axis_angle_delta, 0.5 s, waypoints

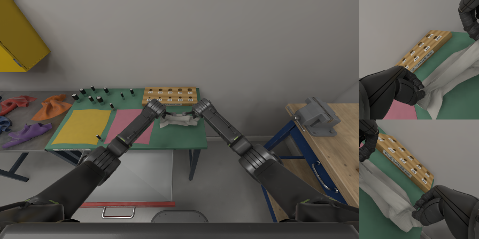R 631 -85 879, 0 0 -100, 100 1 0, 0, tips 15 33 103, 19 45 105, 3 45 105, -11 40 103, -23 41 92. L 629 91 878, 0 1 -100, -100 -1 0, 2, tips 13 -36 103, 18 -48 105, 4 -53 104, -11 -46 102, -23 -49 92. Base. Head 0 52. Camera 130 0 1496, 61 0 -79, 0 -100 0

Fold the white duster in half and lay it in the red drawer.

right position: 0.3 0.0 -2.9; thumb: 0.0 1.1 -0.4; index: -0.2 -0.7 -0.3; middle: 0.1 -0.3 -0.1; ring: 0.0 0.0 0.0; little: 0.0 0.1 0.0
left position: 0.3 0.0 -2.8; gripper: 0.0; thumb: 0.1 -0.8 -0.3; index: -0.1 0.8 -0.3; middle: 0.0 0.0 0.0; ring: 0.0 0.0 0.0; little: 0.0 0.0 0.0
base: 0.0 0.0 0.0
head: -0.1 0.0
